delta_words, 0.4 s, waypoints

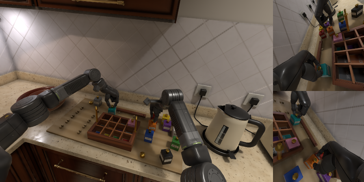R 131 490 592, 0 100 0, -24 0 97, 14, tips 15 26 125, 16 68 126, 6 43 73, -10 40 66, -21 39 60. L -105 500 689, -1 100 -1, -96 -1 -26, 2, tips 15 -34 124, 16 -57 125, 6 -44 71, -10 -40 62, -21 -40 56. Base. Camera 588, 4 49 87, 100 -8 0

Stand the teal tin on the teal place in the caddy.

R near 1 close 1t500499500i500500500m500500500r500500500l501500500 L right 23 up 41 near 5 cw 2 close 2t502489497i502510497m500500496r500500496l500500497 B500500500
